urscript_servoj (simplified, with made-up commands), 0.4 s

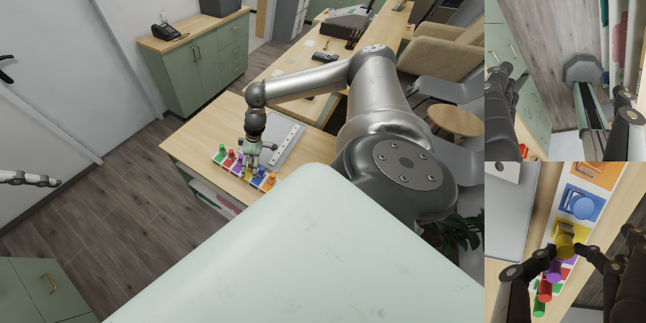R joints 89 66 -108 120 -73 -6 10, 395 -318 972, -5 6 -100, -67 74 8, 18, tips 0 -18 144, 23 77 145, 0 17 146, -23 78 145. L joints 144 40 -133 110 -74 35 -121, 491 269 1254, 0 0 -100, 0 -100 0, 126, tips 0 76 145, 23 -74 147, 0 -74 147, -23 -74 147. Torso joints 865. Base. Head -38 57. Camera 110 -43 1578, 43 -34 -84, -62 -79 0
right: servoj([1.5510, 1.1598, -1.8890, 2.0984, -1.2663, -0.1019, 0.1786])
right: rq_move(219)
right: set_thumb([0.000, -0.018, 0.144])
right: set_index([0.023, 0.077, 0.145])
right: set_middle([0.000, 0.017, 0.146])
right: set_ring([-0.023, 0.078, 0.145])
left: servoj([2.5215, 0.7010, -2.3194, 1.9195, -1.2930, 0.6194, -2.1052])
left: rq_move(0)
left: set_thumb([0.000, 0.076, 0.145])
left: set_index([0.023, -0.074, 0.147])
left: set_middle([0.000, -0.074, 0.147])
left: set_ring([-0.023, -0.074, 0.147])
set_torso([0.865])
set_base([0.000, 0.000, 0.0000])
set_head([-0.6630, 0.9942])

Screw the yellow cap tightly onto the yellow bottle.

right: servoj([1.5201, 1.2157, -1.8612, 2.1423, -1.2260, -0.1582, 1.0530])
right: rq_move(248)
right: set_thumb([0.000, -0.002, 0.138])
right: set_middle([0.000, -0.007, 0.135])
left: servoj([2.5231, 0.6989, -2.3190, 1.9164, -1.2951, 0.6229, -2.1073])
set_torso([0.864])
set_base([0.000, 0.000, -0.0002])
